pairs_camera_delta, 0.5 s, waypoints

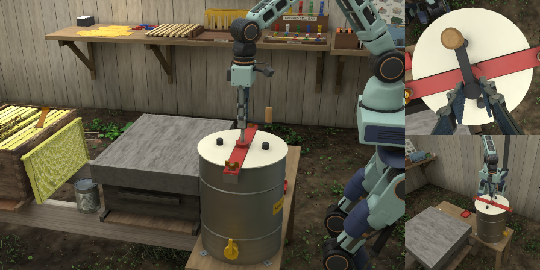R 128 -48 1459, 2 92 39, -27 38 -88, 27. Base. Camera 1000, -2 -92 -40

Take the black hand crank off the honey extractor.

position x=+0 y=-28 z=-9 rotation rx=+0.0 ry=+0.0 rz=-0.2 grip=-26 | base forward=+0 left=+0 turn_left=+0.0
